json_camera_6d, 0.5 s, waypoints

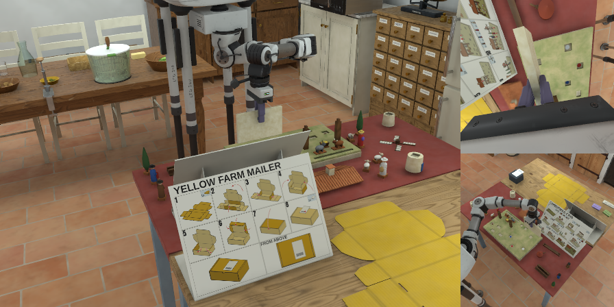R 103 -124 1598, 4 89 46, -37 -41 83, 12. Base. Camera 847, -5 -89 -46
{"arm": {"position": [0.103, -0.124, 1.598], "rotation": [-0.927, 0.206, -0.312, -0.372, -0.412, 0.832], "gripper": 0.012}, "base": [0.000, 0.000, 0.000]}

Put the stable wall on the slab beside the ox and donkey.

{"arm": {"position": [0.296, -0.185, 1.600], "rotation": [-0.927, 0.210, -0.311, -0.373, -0.410, 0.833], "gripper": 0.000}, "base": [0.000, 0.000, 0.000]}
